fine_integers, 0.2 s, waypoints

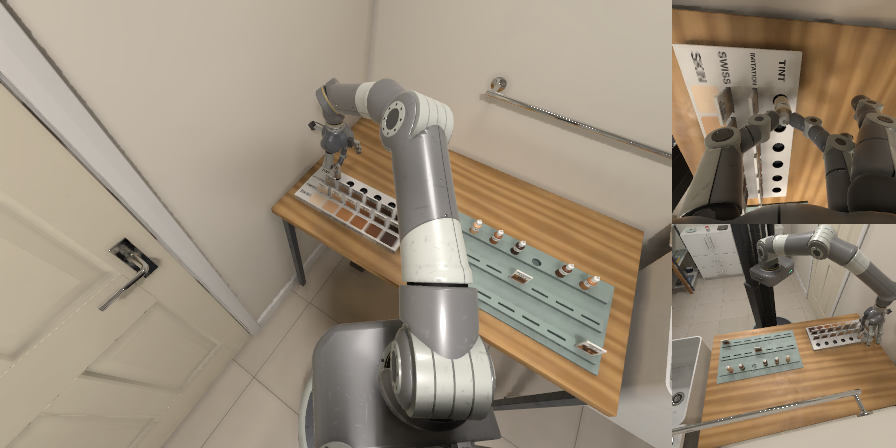R 787 76 101, 7 -6 -100, 77 -63 9, 10, tips 0 -18 175, 30 96 176, 0 16 177, -30 95 176. Base. Camera 10 150 894, 55 -5 -84, -9 -100 0
78681,7631,10058,27677,13100,558,986,0,-1763,17543,3034,9625,17611,0,1554,17744,-3034,9516,17644,0,0,0

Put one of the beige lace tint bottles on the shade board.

78600,7747,9742,27673,13101,550,0,0,-455,17020,3034,9589,17627,0,-543,16812,-3034,9508,17651,-1,-9,-2
